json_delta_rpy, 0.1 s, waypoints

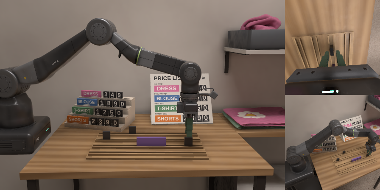R 767 -162 871, 0 0 -100, -6 -100 0, 24. Base. Camera 572 -1167 1225, 2 98 -20, 100 -3 -1

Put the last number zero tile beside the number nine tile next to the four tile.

{"arm": {"position": {"x": 0.3, "y": 0.6, "z": -20.5}, "rotation": {"roll": 0.0, "pitch": 0.0, "yaw": 0.9}}, "base": {"forward": 0.2, "left": -0.2, "turn_left": -0.1}}
